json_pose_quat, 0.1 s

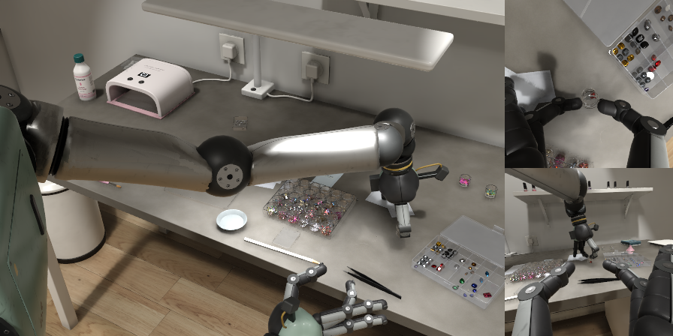R 554 112 91, 81 56 18, 57 -82 -1, 40, tips 0 -30 145, 23 99 133, 0 28 146, -23 99 133. L 763 268 23, 14 -10 -98, -31 -95 6, 19, tips 0 21 129, 23 -100 131, 0 -16 131, -23 -98 133. Camera 283 -529 860, 17 78 -60, 97 -24 -4
{"right": {"position": [0.554, 0.112, 0.091], "rotation": [0.235, -0.613, -0.189, -0.730], "gripper": 0.040, "thumb": [0.000, -0.030, 0.145], "index": [0.023, 0.099, 0.133], "middle": [0.000, 0.028, 0.146], "ring": [-0.023, 0.099, 0.133]}, "left": {"position": [0.763, 0.268, 0.023], "rotation": [0.041, 0.984, -0.153, 0.079], "gripper": 0.019, "thumb": [0.000, 0.021, 0.129], "index": [0.023, -0.100, 0.131], "middle": [0.000, -0.016, 0.131], "ring": [-0.023, -0.098, 0.133]}}

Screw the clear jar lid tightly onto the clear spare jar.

{"right": {"gripper": 0.041, "thumb": [0.000, -0.030, 0.144], "index": [0.023, 0.102, 0.129], "ring": [-0.023, 0.102, 0.129]}, "left": {"position": [0.765, 0.268, 0.022], "rotation": [0.027, 0.990, -0.127, 0.050], "gripper": 0.017, "thumb": [0.000, 0.020, 0.128], "index": [0.023, -0.101, 0.130], "middle": [0.000, -0.015, 0.130], "ring": [-0.023, -0.101, 0.130]}}
